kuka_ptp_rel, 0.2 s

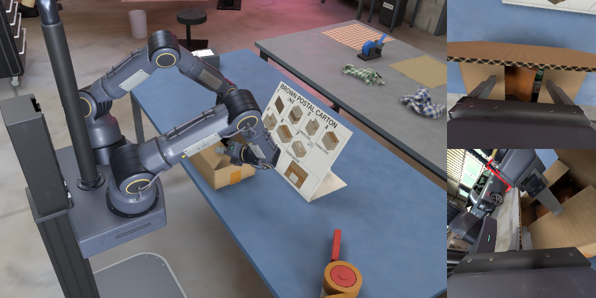R joints 7 59 -2 89 44 73 -96, 433 -36 149, -35 87 -35, 71 0 -70, 3. L joints -44 65 -45 87 29 50 -3, 505 59 114, -4 0 -100, -1 -100 0, 110. Torso joints 590. Base. Camera -162 -1078 1083, 40 68 -61, 86 -50 1

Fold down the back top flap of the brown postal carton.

R: PTP_REL {A1 0.02, A2 3.23, A3 -0.63, A4 -4.20, A5 -0.19, A6 4.42, A7 6.26}
R: GRIP(0.0)
